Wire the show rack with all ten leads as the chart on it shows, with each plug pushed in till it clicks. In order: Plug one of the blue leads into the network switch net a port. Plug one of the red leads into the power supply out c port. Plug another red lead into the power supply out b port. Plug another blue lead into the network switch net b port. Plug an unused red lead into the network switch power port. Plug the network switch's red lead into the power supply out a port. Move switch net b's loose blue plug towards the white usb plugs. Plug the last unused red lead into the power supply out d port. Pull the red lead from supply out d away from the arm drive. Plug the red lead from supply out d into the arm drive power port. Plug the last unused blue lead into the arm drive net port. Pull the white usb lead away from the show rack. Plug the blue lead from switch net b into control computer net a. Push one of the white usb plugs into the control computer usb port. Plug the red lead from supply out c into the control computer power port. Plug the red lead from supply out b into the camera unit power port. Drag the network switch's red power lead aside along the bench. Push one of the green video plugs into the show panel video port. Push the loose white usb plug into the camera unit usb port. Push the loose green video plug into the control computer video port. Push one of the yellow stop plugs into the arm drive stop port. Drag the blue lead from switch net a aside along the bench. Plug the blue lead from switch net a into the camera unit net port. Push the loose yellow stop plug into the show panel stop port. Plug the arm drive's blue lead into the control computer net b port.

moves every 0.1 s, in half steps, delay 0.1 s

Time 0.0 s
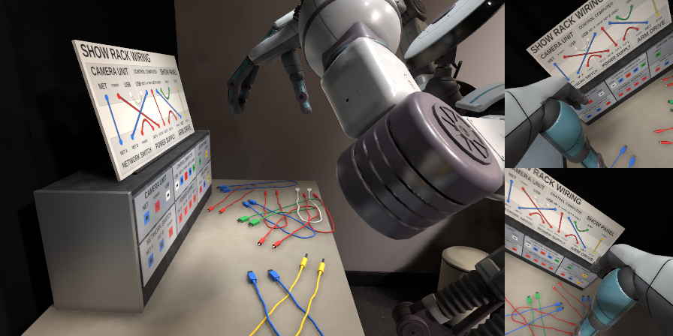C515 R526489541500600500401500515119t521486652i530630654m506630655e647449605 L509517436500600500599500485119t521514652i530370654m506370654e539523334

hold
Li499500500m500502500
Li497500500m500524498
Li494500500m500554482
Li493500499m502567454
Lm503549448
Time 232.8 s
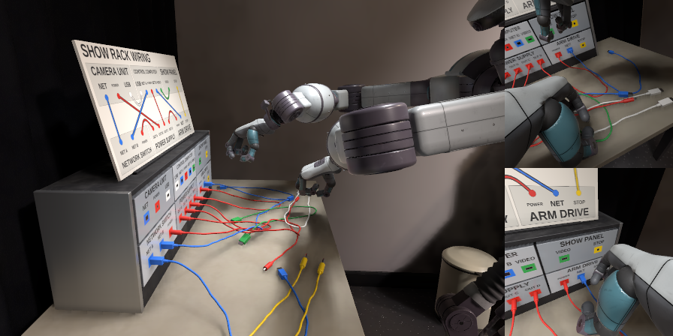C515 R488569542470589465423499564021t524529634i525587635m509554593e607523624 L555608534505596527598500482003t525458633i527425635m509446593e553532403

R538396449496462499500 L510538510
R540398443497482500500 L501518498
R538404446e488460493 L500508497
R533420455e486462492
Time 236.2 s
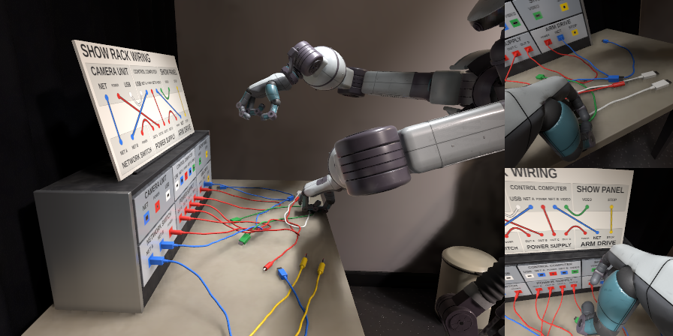C515 R501537524477588459413501550021t524529634i525587635m509554593e605510623 L556620537505596527598500483000t525447633i527426635m509446593e554540407

Lt500497498i500505498m500500498
Lt501493495i502510496m500501496
Lt502489493i503513494
Li502512494m500500496
Lm500500496
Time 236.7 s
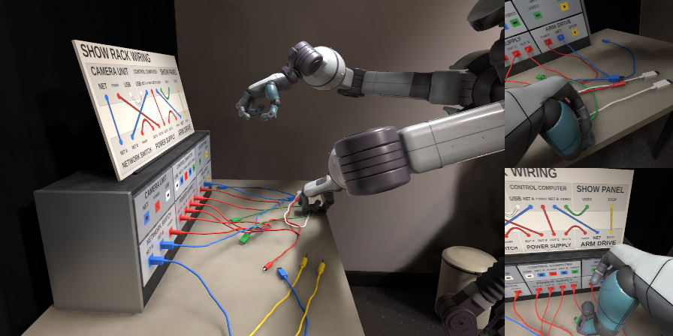C515 R501537524477588459413501550021t524529634i525587635m509554593e605510623 L556620536505596527598500483000t526445632i528428634m509446590e554540407

Lm500500496
Li502511495m500500496
Lm500500496
L506506499m500500496
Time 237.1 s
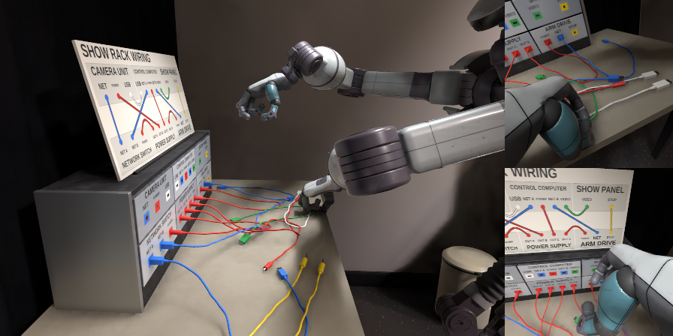C515 R501537524477588459413501550021t524529634i525587635m509554593e605510623 L556620537505596527598500483000t525445632i527428634m509446584e554540407

L509504502m500500496
L516502502m500499497
L522500505m500499498
L528496507m500498498
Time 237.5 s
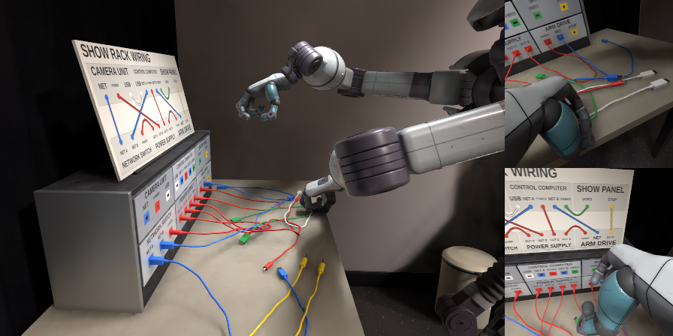C515 R501537524477588459413501550021t524529634i525587635m509554593e605510623 L558620537505596527599500483000t525445632i527428634m509445580e554540408

L531494509e498498519
L528494510e498496519
L519494508t501493496i502508496
Lt500496498i501505498
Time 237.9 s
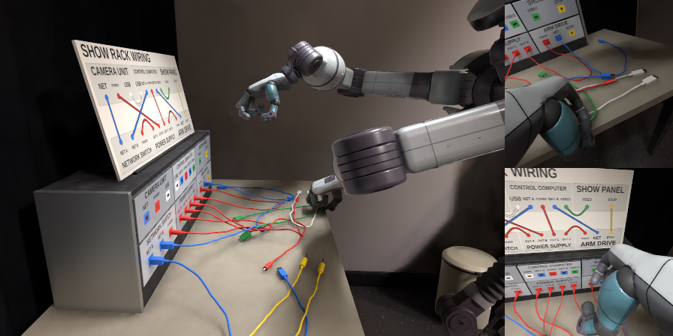C515 R501537524477588459413501550021t524529634i525587635m509554593e605510623 L563619538505596527598500483000t525445632i527428634m509444578e554541410

hold
hold
L502500501
hold
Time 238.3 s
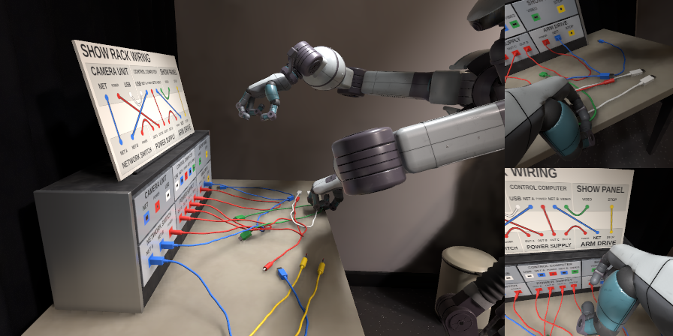C515 R501537524477588459413501550021t524529634i525587635m509554593e605510623 L564618539505596527598500483000t525446632i527428635m509444578e554541411

hold
hold
L504500501
L512500504
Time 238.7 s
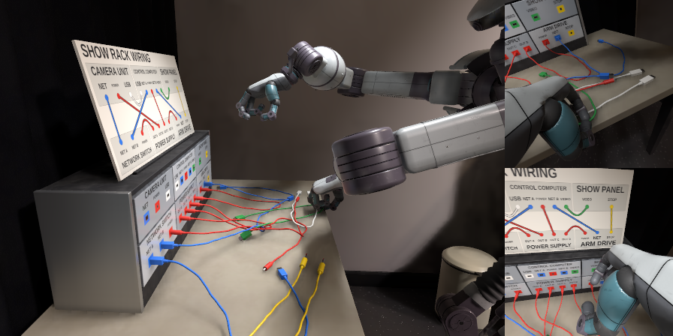C515 R501537524477588459413501550021t524529634i525587635m509554593e605510623 L564618539505596527598500483000t525446632i527428635m509444578e554541411

L521498509
L530498511
L534498512
L536500513e499504527
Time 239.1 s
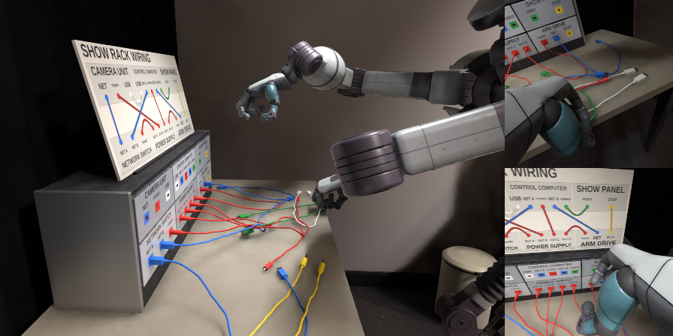C515 R501537524477588459413501550021t524529634i525587635m509554593e605510623 L569618540505596527598500483000t525446632i527428635m509444578e554543413

L536500513t501494497i501507497
L536498513t501492496i502508496
L536498513t501491495i502510495
L534498512t501490494i502511495
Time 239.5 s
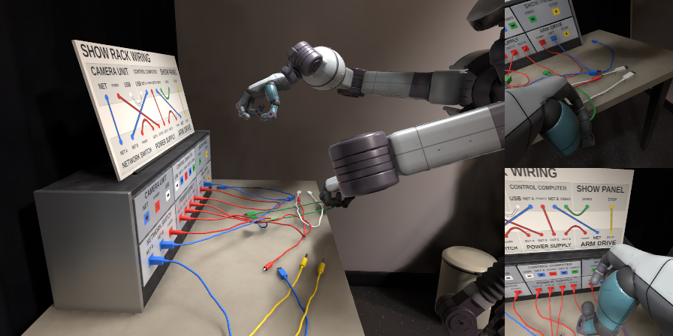C515 R501537524478588459413501550021t524529634i525587635m509554593e605510623 L576618543505596527599500483000t525445632i527428635m509444578e554544419

L528500510t502489493i502513494
L518500506e499498517
Le498494512
Lt501488493
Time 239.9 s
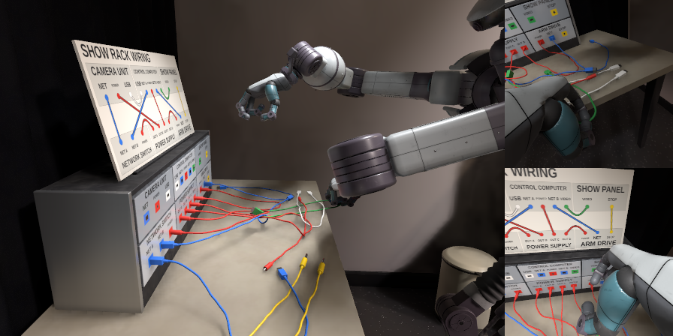C515 R501537524478588459413501550021t524529634i525587635m509554593e605510623 L581617544505596527598500483000t525445632i528428635m509444578e555546422

hold
hold
hold
Li502513493
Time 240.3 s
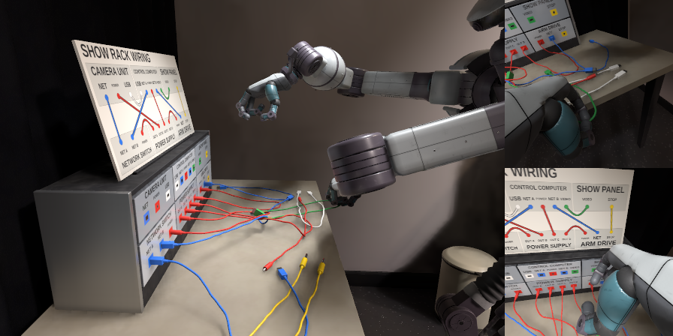C515 R501537524477588459413501550021t524529634i525587635m509554593e605510623 L581617544505596527598500483000t525445633i528428635m509444578e555546423

hold
hold
hold
L502500501
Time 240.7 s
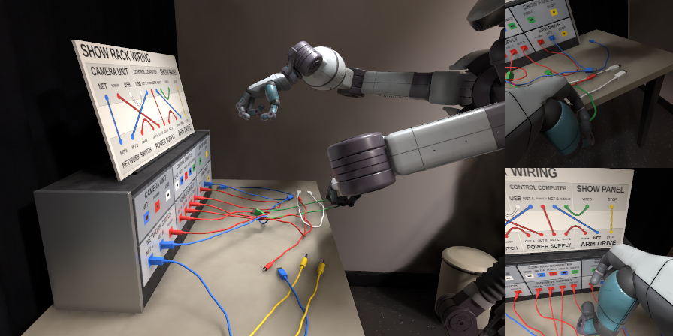C515 R501537524477588459413501550021t524529634i525587635m509554593e605510623 L581617544505596527598500483000t524445633i527428635m509444578e555546423

hold
hold
hold
hold
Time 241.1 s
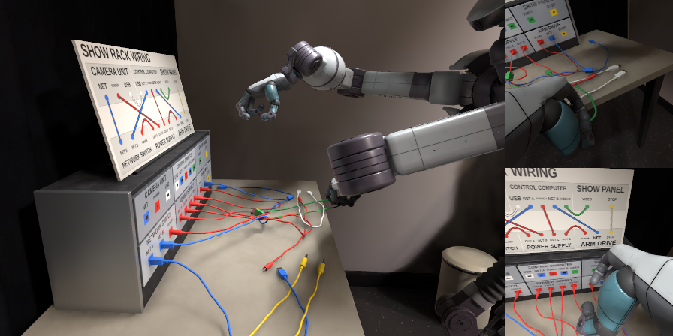C515 R501537524477588459413501550021t524529634i525587635m509554593e605510623 L581617545505596527598500483000t524445633i527428635m509444578e555546423

hold
hold
hold
hold
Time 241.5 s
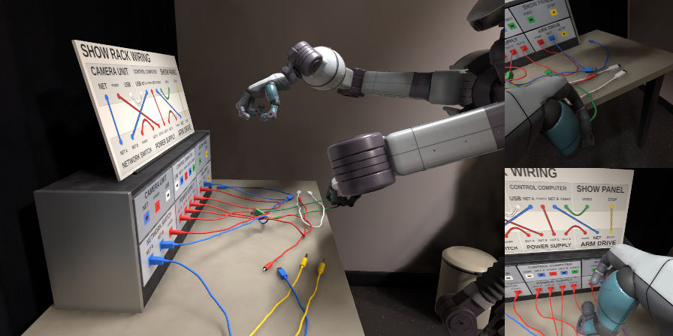C515 R501537524477588459413501550021t524529634i525587635m509554593e605510623 L581617545505596527598500483000t524445633i527428635m509444578e555546423

hold
hold
hold
hold
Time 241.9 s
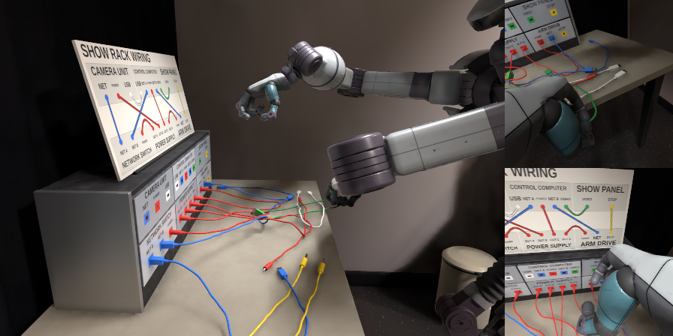C515 R501537524477588459413501550021t524529634i525587635m509554593e605510623 L581617545505596527598500483000t524445633i527428635m509444578e555546423

L494502498
L485502493
L474502487t502489493i502512494
L467502484t501493496i501508496
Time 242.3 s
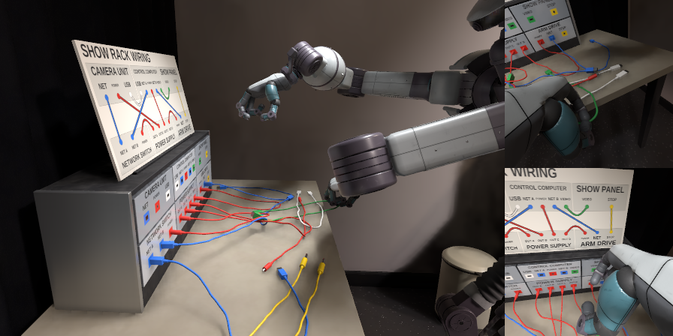C515 R501537524477588459413501550021t524529634i525587635m509554593e605510623 L578618543505596527598500482000t524445633i527428635m509444578e555545420

L471502485t501495497i501506497
R500500500 L480502489e498488486
L489502494e498490493
Le500496497
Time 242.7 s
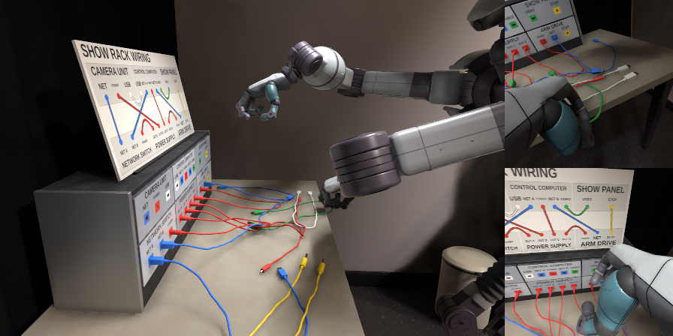C515 R501537524477588459413501550021t524529634i525587635m509554593e605510623 L574618541505596527598500483000t523446633i527428635m509444578e554544417

L500502500
hold
L500500500
hold
L501500496
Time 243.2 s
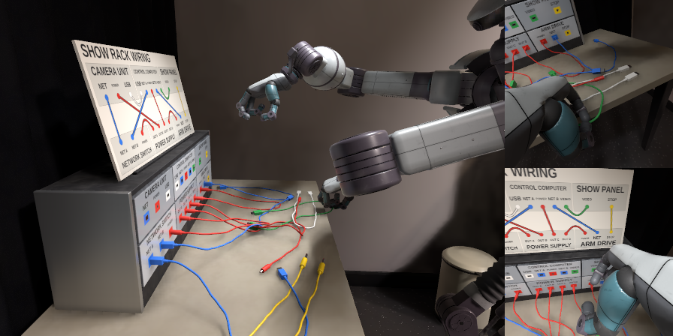C515 R501537524477588459413501550021t524529634i525587635m509554593e605510623 L573618541505596527598500483000t523446633i527428635m509444578e554543416

L502502491
L505502484
L509502476
L510502472
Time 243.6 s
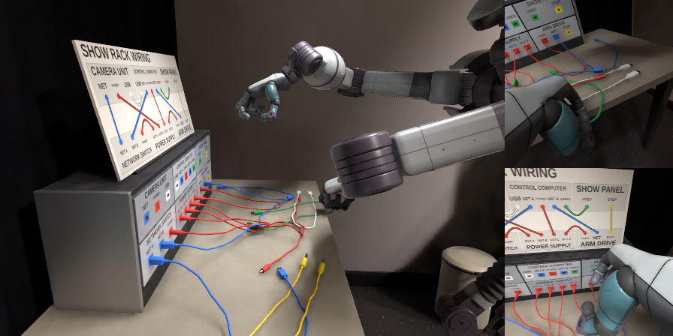C515 R501537524477588459413501550021t524529634i525587635m509554593e605510623 L574618538505596527598500483000t523446633i527428635m509444578e555544415

L510502472
L511502473e501496480
L514504473
L517502475
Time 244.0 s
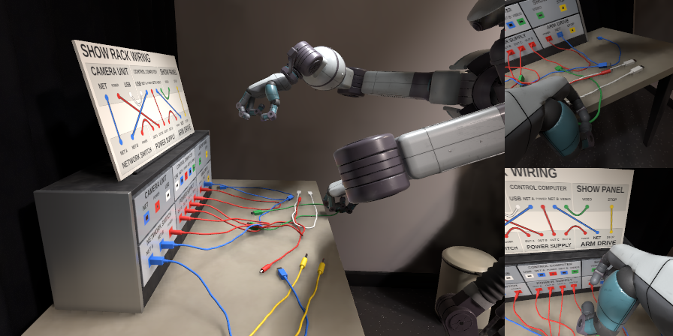C515 R501537524477588459413501550021t524529634i525587635m509554593e605510623 L577619532505596527598500482000t523446633i527428635m509444578e555544409

L520502478
L523502480
L525504484e501502498
L527502488
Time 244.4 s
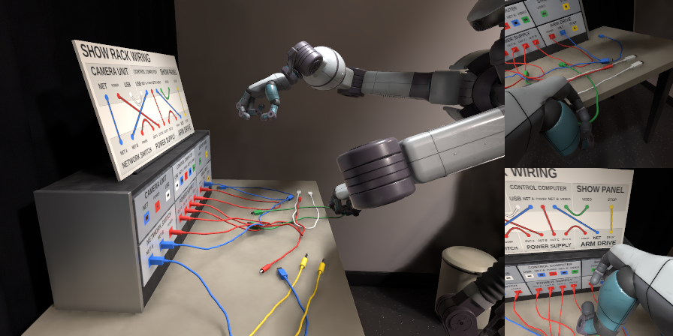C515 R501537524477588459413501550021t524529634i525587635m509554593e605510623 L581619528505596528598500483000t523446633i527428635m509444578e556546406

L526502493
L529502495
L530502498
L526502500e500506516
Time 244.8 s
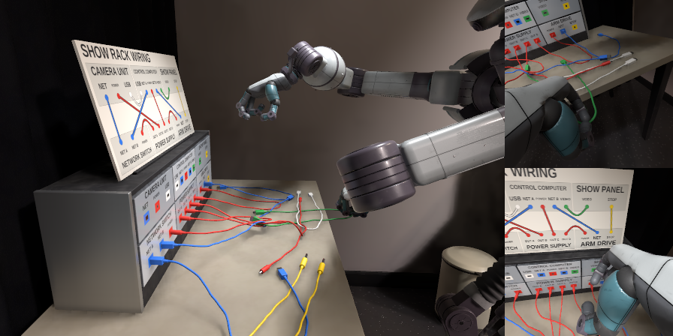C515 R501537524477588459413501550021t524529634i525587635m509554593e605510623 L588620526505596528598500483000t523446633i527428635m509444578e557548407

L519502502
L510500503t502493496i501507497
hold
Lt502491495i501508496
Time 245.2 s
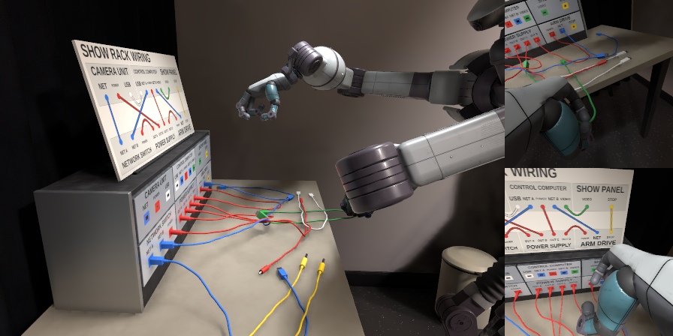C515 R501537524477588459413501550021t524529634i525587635m509554593e605510623 L590620526505596527598500483000t523446633i527428635m509444578e556549409

L501500498t503490494i502510495
Lt502493496i501506497
hold
hold
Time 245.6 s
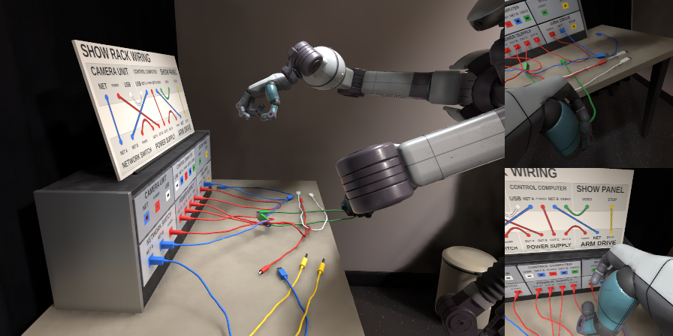C515 R501537524477588459413501550021t524529634i525587635m509554593e605510623 L591620526505596527598500483000t523446633i527428635m509444578e556549409

L502500501
L506500502
L513500503
L520500503t502492496i501508497
L526500506499500502500t503491495i502509496
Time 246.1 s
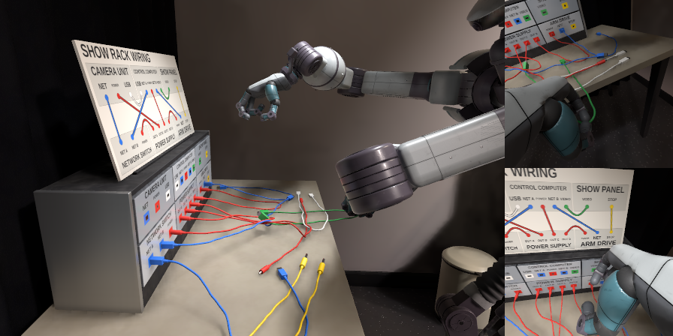C515 R501537524477588459413501550021t524529634i525587635m509554593e605510623 L592620526505596527598499483000t523446633i527428635m509444578e557549409

L528500507t503489494i502510495e500508526
L529500508t503488493i502512494e500508526
L528500507t503487492i502513493e503512522
L528502504t503486492e502514520
